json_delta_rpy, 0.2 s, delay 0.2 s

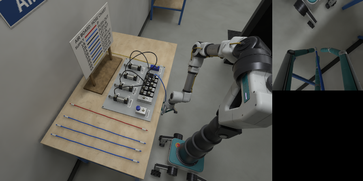R 294 -248 580, 20 0 -98, 95 27 19, 26, tips 0 -19 199, 17 10 199, -17 10 199. Base. Camera 330 417 1841, 18 -53 -83, -95 -31 -1

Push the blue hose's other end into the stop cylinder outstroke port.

{"arm": {"position": {"x": -9.2, "y": -19.2, "z": 26.7}, "rotation": {"roll": 0.0, "pitch": 0.0, "yaw": 0.7}}}
